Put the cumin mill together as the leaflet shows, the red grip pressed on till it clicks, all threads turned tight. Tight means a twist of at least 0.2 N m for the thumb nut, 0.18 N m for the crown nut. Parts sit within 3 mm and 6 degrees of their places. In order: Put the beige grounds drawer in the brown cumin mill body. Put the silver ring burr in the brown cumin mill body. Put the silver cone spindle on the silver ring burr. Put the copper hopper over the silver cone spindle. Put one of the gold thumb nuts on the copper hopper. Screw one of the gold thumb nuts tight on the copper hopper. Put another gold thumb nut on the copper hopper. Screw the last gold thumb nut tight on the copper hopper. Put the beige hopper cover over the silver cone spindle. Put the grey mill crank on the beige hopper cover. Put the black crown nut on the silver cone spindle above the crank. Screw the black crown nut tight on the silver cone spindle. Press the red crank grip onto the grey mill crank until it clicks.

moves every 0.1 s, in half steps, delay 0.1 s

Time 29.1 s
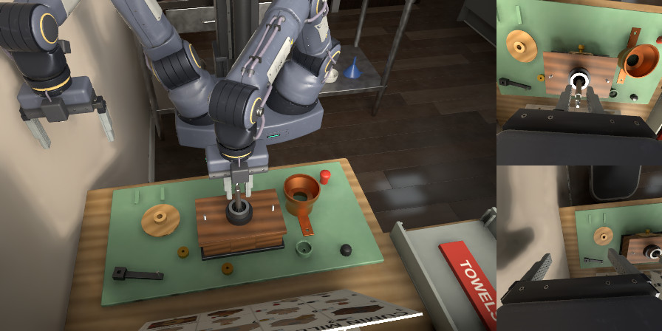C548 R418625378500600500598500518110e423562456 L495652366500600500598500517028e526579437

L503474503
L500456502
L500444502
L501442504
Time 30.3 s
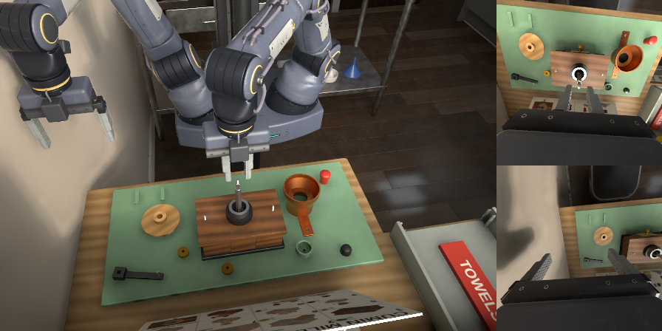C548 R418625377500600500598500518110e423562456 L495637366500600500599500516028e526578438

L540488524498544500540
L554504531500562500540
L561518536500572500540
L561530534500572500540
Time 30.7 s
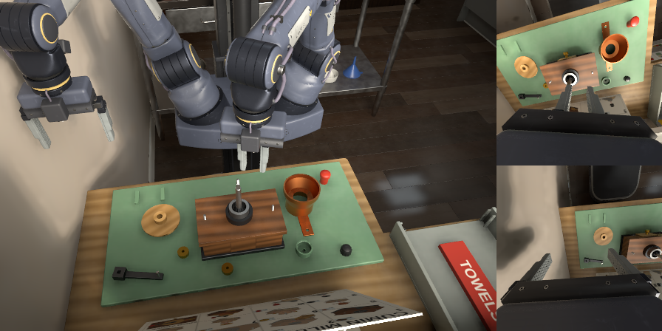C548 R418625378500600500598500518110e423562456 L504636371500600500598500479028e534573443

L561536534500572500540
L559540534500570500540
L556544533500568500540
L556548533500566500540
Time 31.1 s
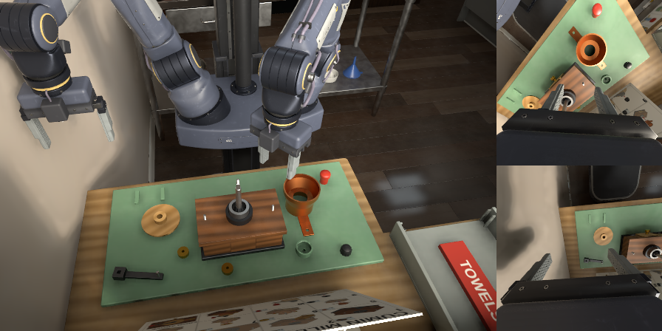C548 R418625378500600500598500518110e423562456 L517645379500600500573500432066e546568448

L554552531500562500536
L552558530500562500500
L544562525500552500500
L535564521500542500500
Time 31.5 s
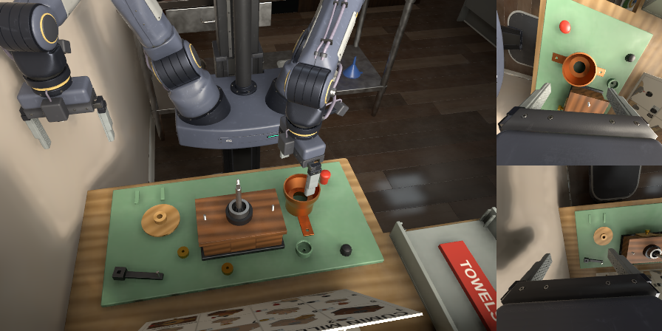C548 R418625378500600500598500518110e423562456 L528657385500600500534500406110e556567451

L521554514500526500500
L510538508500512500500
L505518503
L502504502
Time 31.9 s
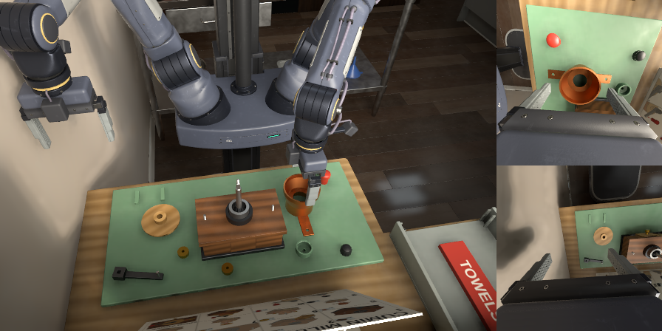C548 R418625377500600500598500518110e423562456 L532668387500600500518500402110e559568449

hold
hold
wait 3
L498512502
L498524500500502500500
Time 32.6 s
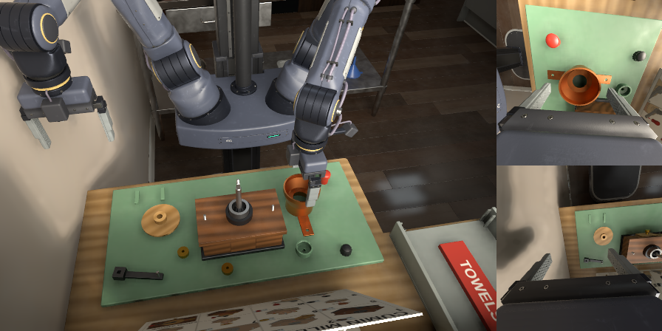C548 R418625378500600500598500518110e423562456 L532669387500600500518500402110e559569448

L500528500e488506484
L500524500
hold
hold
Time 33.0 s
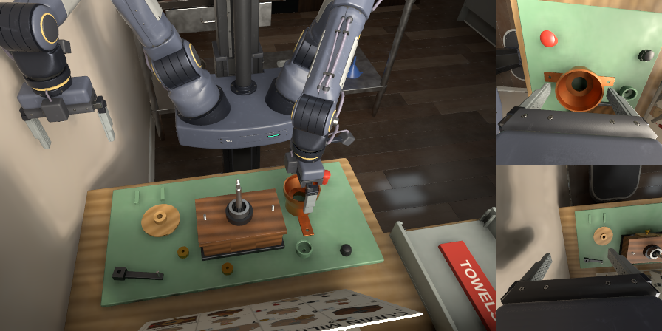C548 R418625377500600500598500518110e423562456 L532675387500600500517500401110e558570445

L502498502
L500500502500500500460
L500500502500500500460
L500498502500500500460
hold
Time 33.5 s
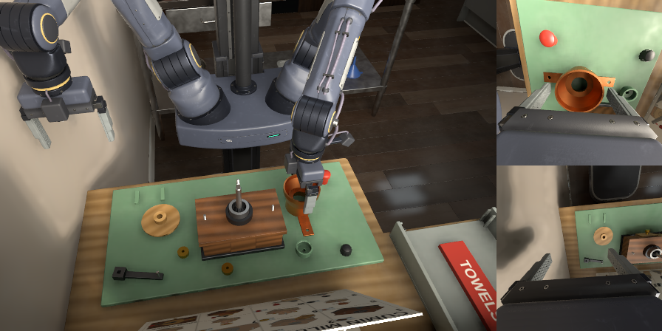C548 R418625378500600500598500518110e423562456 L532675387500600500517500401110e557570445

hold
L502498502498500500460
L503498503498500500490
L500498502500500500490
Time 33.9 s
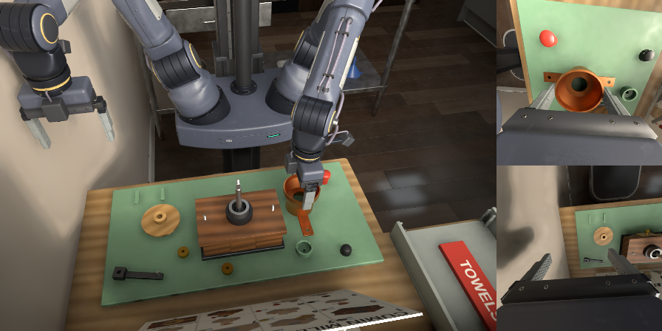C548 R418625377500600500598500518110e423562456 L532675387500600500517500401088e558570445

L500500502500500500490
hold
hold
hold
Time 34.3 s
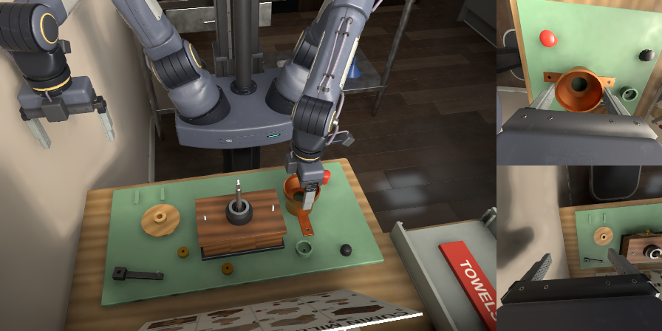C548 R418625378500600500598500518110e423562456 L532675387500600500517500401087e558570445

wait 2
L500476502
L500452500500496500500
L491426496500486500500
L482412492500476500500
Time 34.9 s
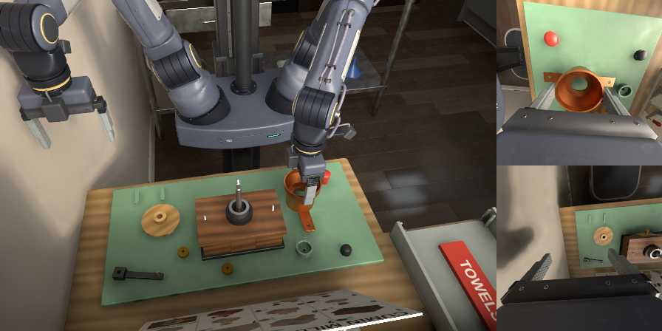C548 R418625378500600500598500518110e423562456 L532668386500600500520500402087e558569447

L472406486498466500500
L466412483500458500500
L461416480500452500500
L458422478500448500500
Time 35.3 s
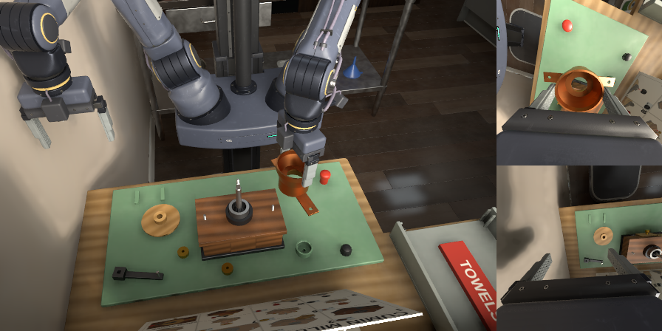C548 R418625378500600500598500518110e423562456 L525648383500600500546500411087e555566452

L455426479500444500500
L452430478500442500500
L452436476498442500500
L451440474498440500500
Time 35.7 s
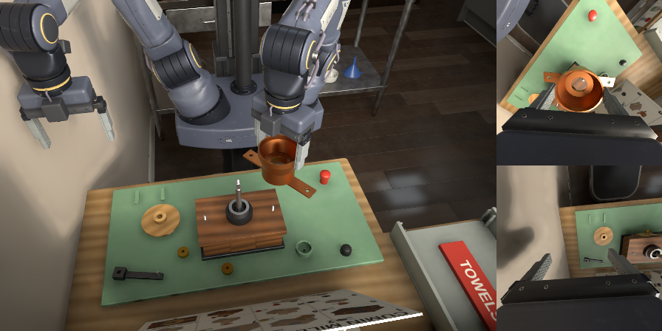C548 R418625377500600500598500518110e423562456 L515633377500600500579500438087e547567450

L449444474500436500500
L449448472500434500500
L447458471500432500500
L449474474498436500500
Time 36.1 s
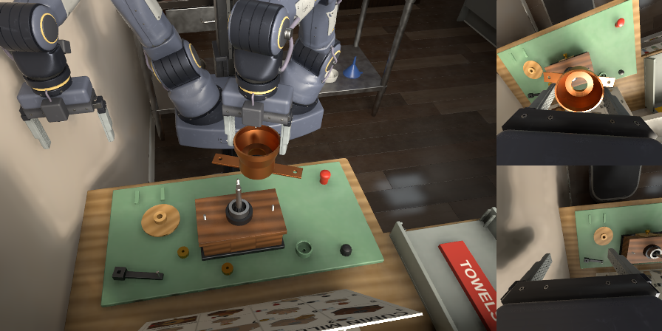C548 R418625377500600500598500518110e423562456 L503621371501600500598500483087e535572443

L461502480498450500500
L477532487498466500500
L489560494500482502500
L498574500
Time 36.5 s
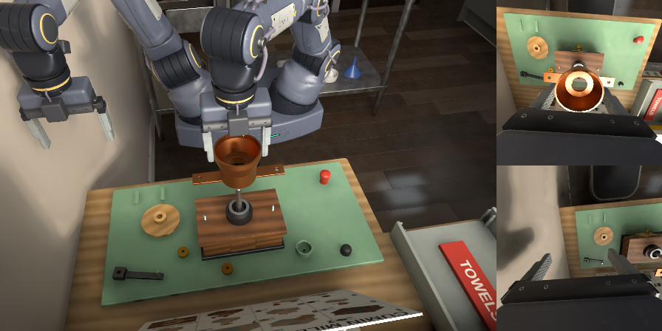C548 R418625377500600500598500518110e423562456 L495624366501600500599499517087e526579437

L503564503
L503540503
L502518502
L502504502
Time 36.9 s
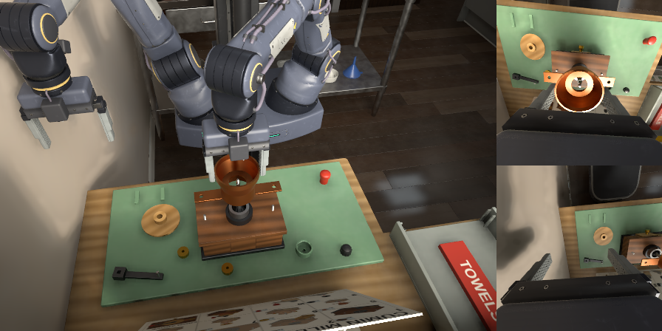C548 R418625378500600500598500518110e423562456 L495637366500600501599500517087e527578438

hold
hold
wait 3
L501514504
L501530506
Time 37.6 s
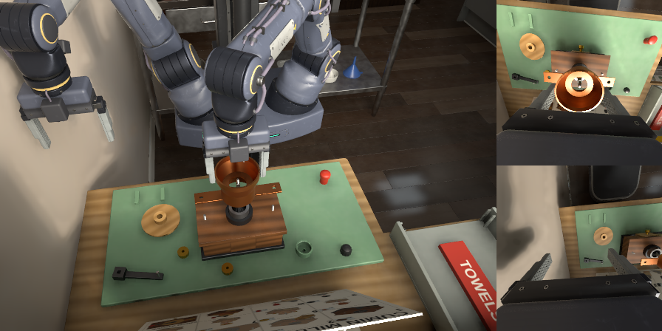C548 R418625378500600500598500518110e423562456 L495637366500600500599500517087e527578438

L503542503
L503544503
L503544503
L501538504
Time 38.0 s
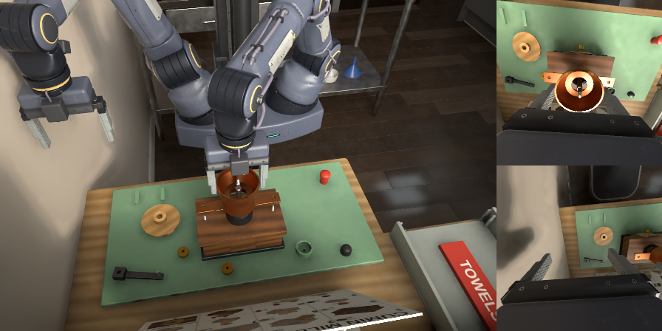C548 R418625377500600500598500518110e423562456 L495647366500600501599500517087e527578437

L502530502
L502522502
L503518503
L501516504e490504500
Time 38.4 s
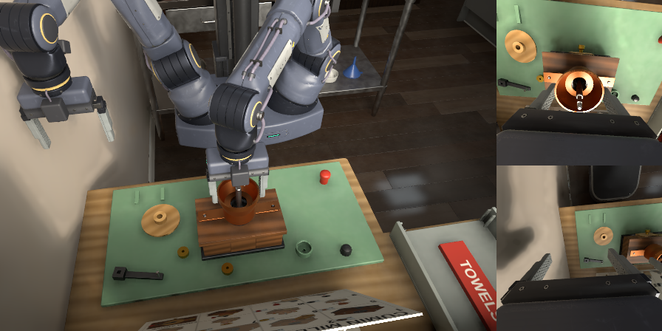C548 R418625377500600500598500518110e423562456 L495654366500600501599500517087e527579436

L500510502
hold
hold
L505498503
L507500505500500498518
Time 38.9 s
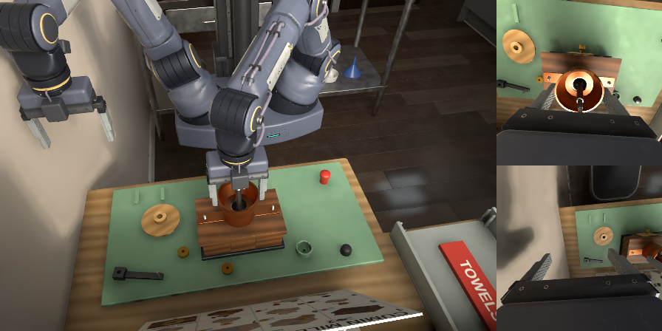C548 R418625378500600500598500518110e423562456 L495656366500600500599500517087e526580436

L505500505
hold
L503498503500500500500
hold
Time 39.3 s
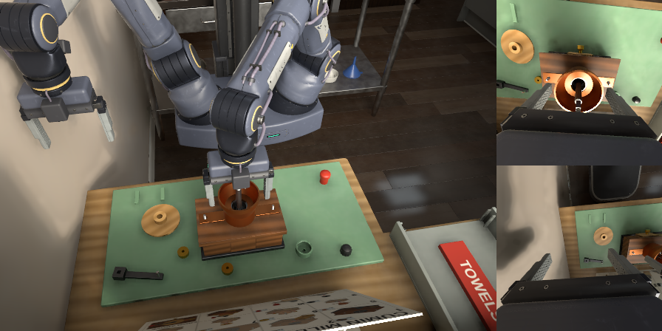C548 R418625377500600500598500518110e423562456 L496656367500600500599500517105e526579437

hold
hold
R513494495500490500460 L506478507
R528494488500476500460 L511458514
R546514478500462500460 L532450534
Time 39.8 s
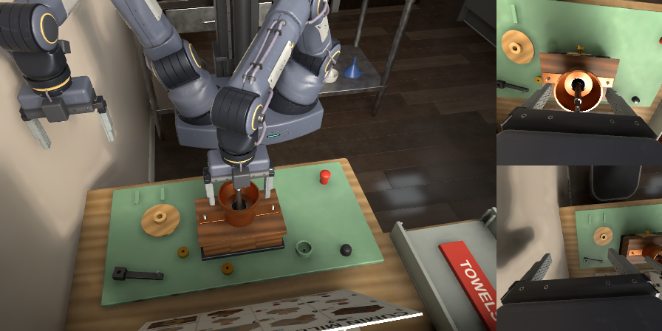C548 R419625377500600500598500521110e423562455 L496654367500600500599500517105e527579437

R559538471500450500500 L551458556
R565552467500446500460 L564476570
R565558467498446500460 L570496577
R563562468498448500472 L572510578
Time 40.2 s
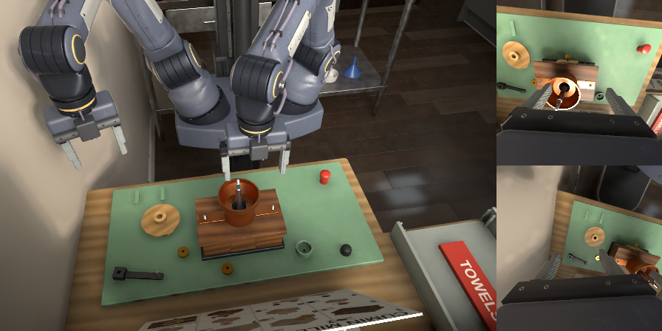C548 R430632370500600501585499553070e426563448 L506646378500600500599500517105e535569448

R561566468500448500500 L573520580
R559568469500448498500 L572530578
R557568471498450498500 L570536577
R557572471498452500500 L568540575
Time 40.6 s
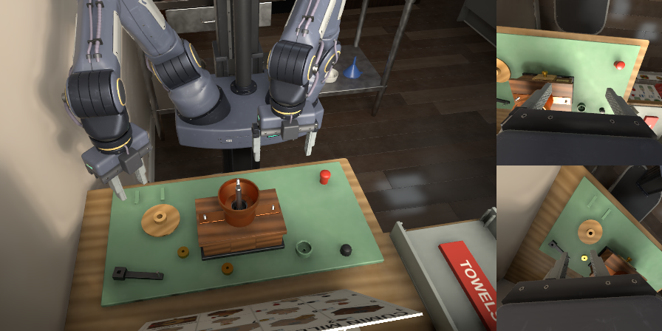C548 R444647363500600501557499582042e429567437 L521651395500600500599500517105e548561462

R555572472498454500500 L565544572
R553576472500454498500 L560552567
R549580473500456498500 L551554556
R542580476498464500500 L533544538
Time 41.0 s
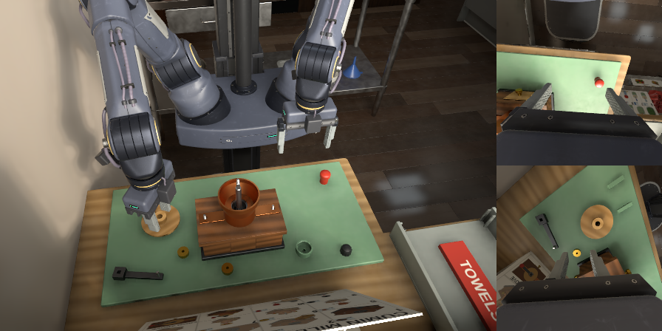C548 R456664356500600501524499597042e434573424 L535661410500600500599500517105e558559472

R535576482498470500500 L517532521
R520558489500482500500 L506516509
R509542496500490500500
R504520501
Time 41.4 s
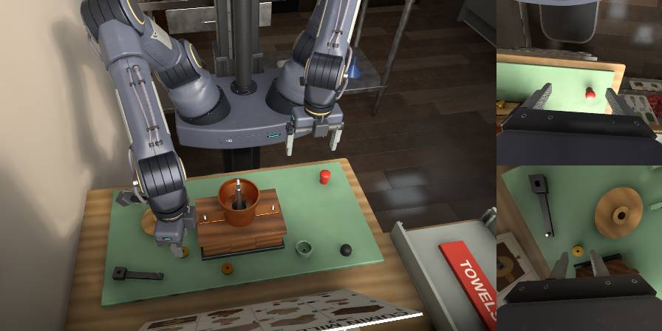C548 R463680352500600501501499600042e437581414 L540669416500600500599500517105e559559472

hold
R500498502
hold
hold
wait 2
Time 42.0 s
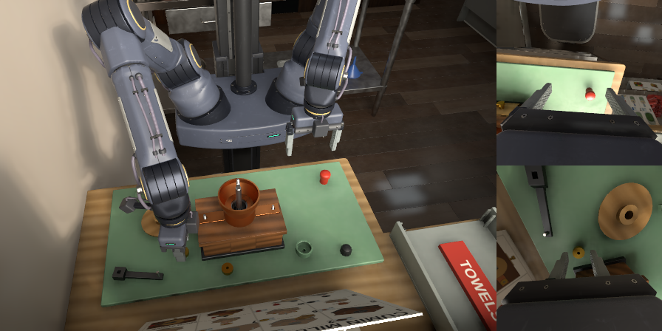C548 R464683352500600500499500600042e438582413 L540668416500600500599500517105e559559472

R499496504 L500500500
hold
R500498502
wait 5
R500508500
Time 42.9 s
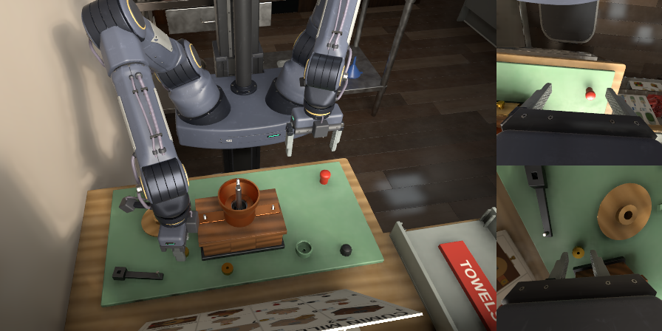C548 R464683352500600500499500600042e438582413 L540669415500600500599500517105e559559472

R500518500
R500522500
R500518500
R498510502
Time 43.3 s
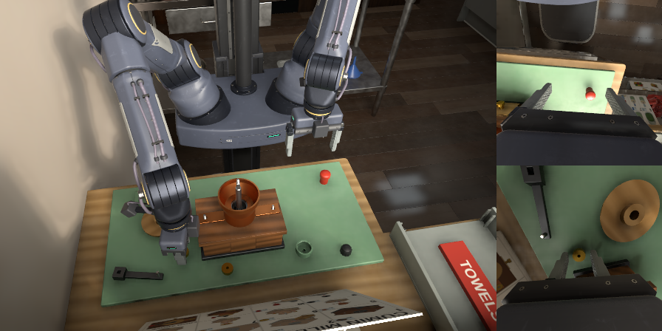C548 R464687352500600501499499600042e438584411 L540669415500600500599500517105e559559472

hold
hold
R500498502500500500460
R500498502500500500460
R500498502500500500460
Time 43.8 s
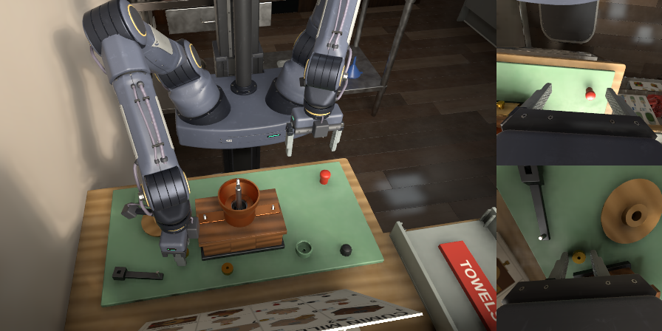C548 R464688352500600500499500600042e438584411 L540669415500600500599500517105e559559472

hold
R500498502500500500469
hold
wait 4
R500474502
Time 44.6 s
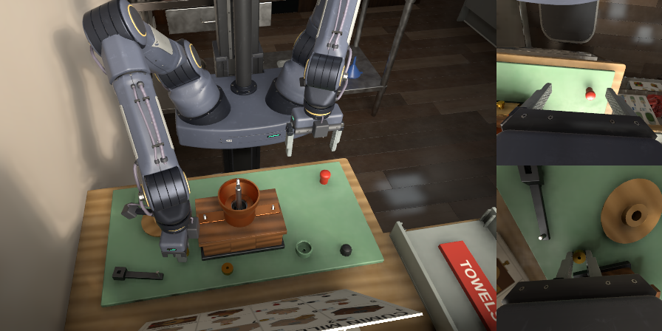C548 R464688352500600501499499600024e438584411 L540669415500600500599500517105e559559472

R502448502498494500500
R507426505498476500500
R510418510500454500500
R513422513500434500500
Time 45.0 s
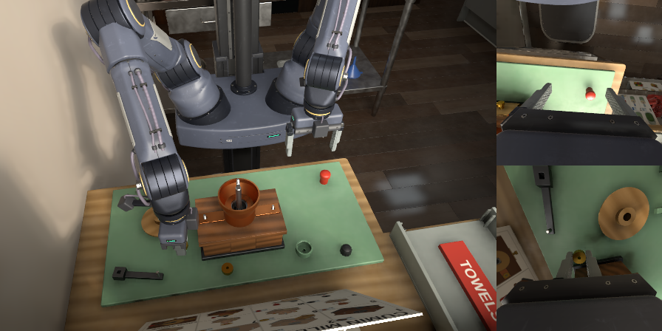C548 R464678352500600500491500600024e437580415 L540669415500600500599500517105e559559472

R518432517500420500500
R518448519502414500500
R521454520502406500500
R520462518500404500500
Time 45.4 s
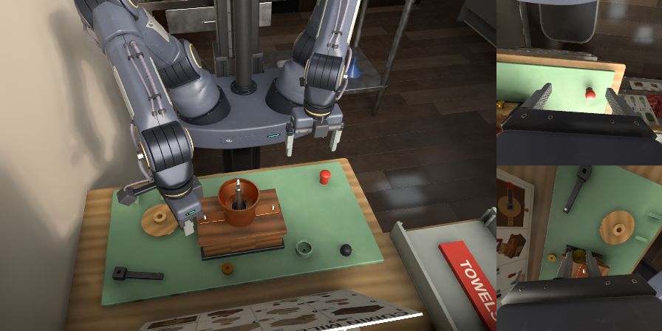C548 R468663355500600500439500579024e434577420 L540669415500600500599500517105e559559472

R521468520500404500500
R521474520500402500500
R521480520500400498500
R521488520500402500500
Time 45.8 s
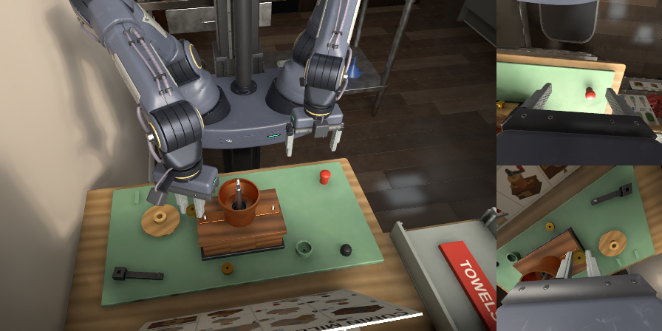C548 R472656359500600500402500518024e431576422 L540669415500600500599500517105e559559472

R518494519500414500500
R513504513500436500500
R508510508500460500500
R503508505500480500500
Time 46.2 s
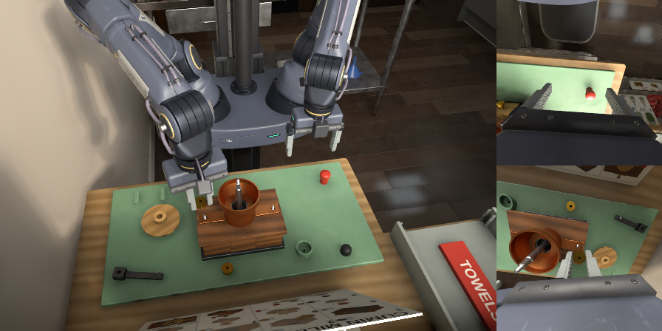C548 R476655363500600500411500455024e429576422 L540669415500600500599500517105e559559472

hold
hold
hold
hold
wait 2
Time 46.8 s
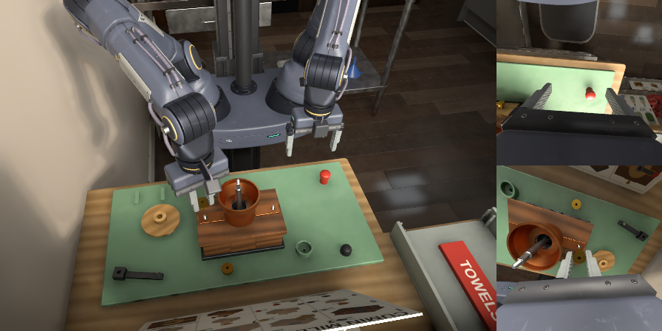C548 R477656363500600500415500448024e428577421 L540669415500600500599500517105e559559472

R500516502
R502532502
R500538502
R500536502
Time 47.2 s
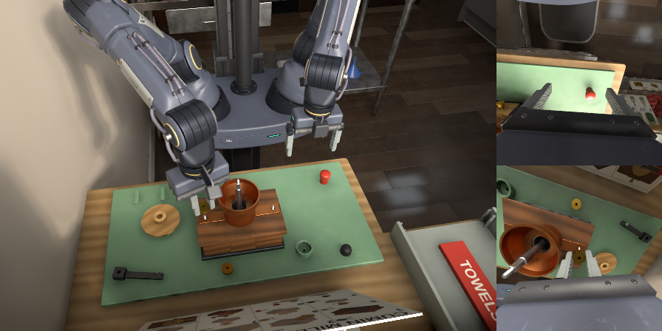C548 R477661363500600500415500448024e429578420 L540669415500600500599500517105e559559472

R498528502
R498520502
R500510502
hold
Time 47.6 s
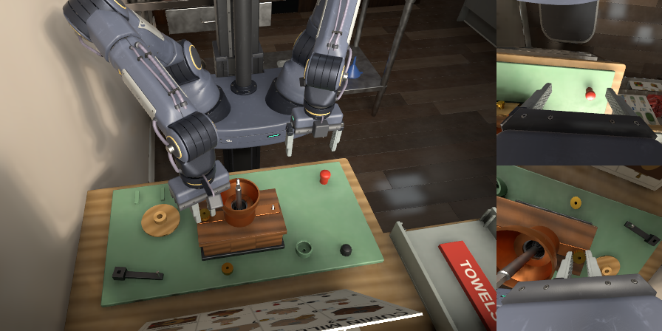C548 R477667363500600500415500448024e429580418 L540669415500600500599500517105e559559472

hold
R500500500500546500500
R500500500500594500500
R500500500500612500500
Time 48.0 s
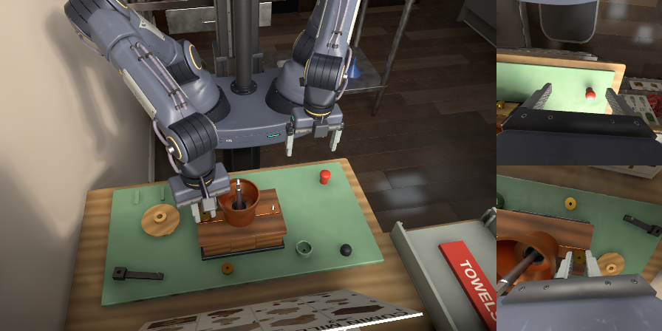C548 R477667363500600500405500469024e429579418 L540669415500600500599500517105e559559472

R500500500500610500500
R500500500500612500500
R500500502500612500500
R500500502500612500500
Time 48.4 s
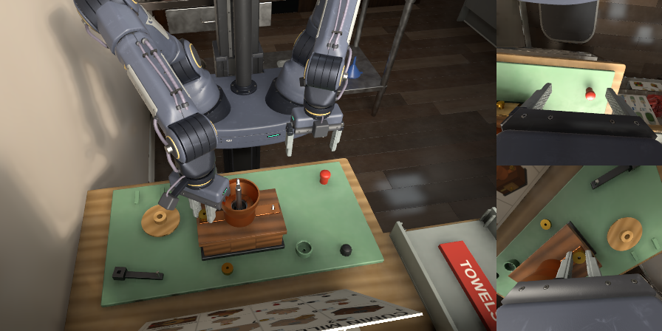C548 R477667363500600500414500550024e434576420 L540669415500600500599500517105e559559472

R500500502500610500500
R500500502500612500500
R500500502500612500500
R500500502500612500500
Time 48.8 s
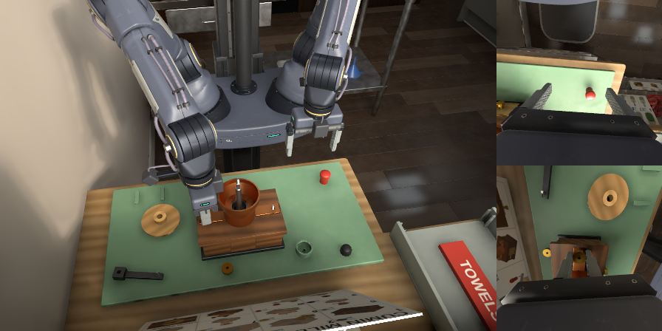C548 R477667363500600500480500598024e438574422 L540669415500600500599500517105e559559472

R500500502500610500500
R500500502500610500500
R500500502500610500500
R500500502500612500500
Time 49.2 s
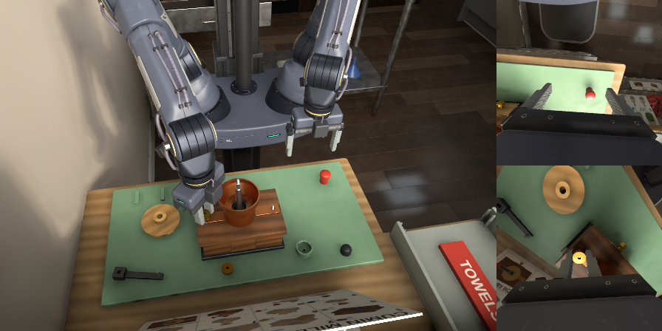C548 R477667363500600500559500581024e443572424 L540669415500600500599500517105e559559472

R500500502500612500500
R500500502500610500500
R500500502500610500500
R500500502500608500500e538496506
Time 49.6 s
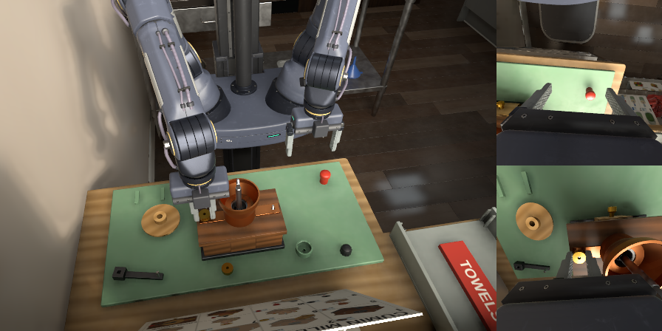C548 R477667363500600500600500508024e449570426 L540669415500600500599500517105e559559472

R500500502500610500500
R502500502500610500500
R502500502500612500500
R500500502500612500500
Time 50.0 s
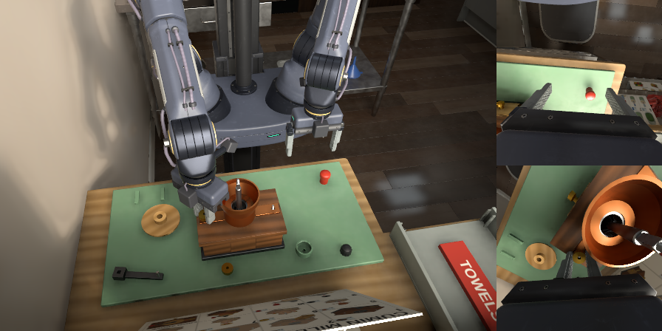C548 R477667363500600500574500432024e457569428 L540669415500600500599500517105e559559472

R500500502500612500500
R500500502500612500500
R500500502500610500500
R500500502500610500500 L498498502
